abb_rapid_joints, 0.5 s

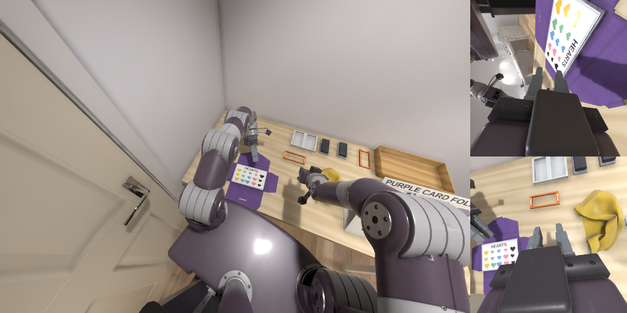R joints -22 -15 79 92 5 -21 2, 448 -37 934, 66 24 -71, 28 -96 -6, 30. L joints 16 70 27 38 -156 -101 -84, 422 197 857, -63 -59 -51, 53 16 -83, 26. Torso joints 713. Base. Camera 0 40 1575, 44 30 -84, 56 -83 0
T_ROB_R: MoveAbsJ [-22.3,-14.6,78.7,92.2,4.6,-21.1,2.4], vmax, fine, tool0;
T_ROB_R: g_MoveTo 29.6;
T_ROB_L: MoveAbsJ [15.6,69.7,27.2,37.6,-156.1,-100.6,-84.2], vmax, fine, tool0;
T_ROB_L: g_MoveTo 26.0;
Set_torso [712.6];
Set_base [0.0,0.0,0.0];

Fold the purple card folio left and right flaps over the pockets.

T_ROB_R: MoveAbsJ [-25.6,-12.8,79.3,91.9,10.4,-22.8,-0.6], vmax, fine, tool0;
T_ROB_L: MoveAbsJ [24.7,53.4,40.9,52.6,-141.7,-83.2,-79.6], vmax, fine, tool0;
T_ROB_L: g_MoveTo 50.0;
Set_base [0.0,0.1,0.0];
